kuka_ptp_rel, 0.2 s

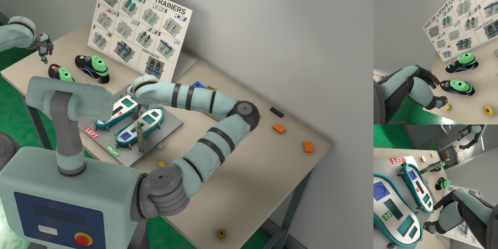R joints 98 57 -67 126 85 -82 55, 483 -36 113, 30 -16 -94, 51 86 2, 22, tips 13 16 105, 12 63 106, 5 37 62. L joints 126 93 -92 117 110 -90 90, 522 297 212, -1 0 -100, -98 -20 1, 31, tips 13 -18 104, 18 -61 105, 3 -61 105. Torso joints 164. Base. Camera -444 -414 1195, 62 15 -77, 24 -97 1

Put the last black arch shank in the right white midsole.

R: PTP_REL {A1 -5.45, A2 8.78, A3 2.60, A4 -0.07, A5 0.67, A6 6.52, A7 -11.29}
R: GRIP(21.9)
L: PTP_REL {A1 0.00, A2 -0.07, A3 -0.01, A4 -0.04, A5 -0.01, A6 -0.01, A7 0.03}
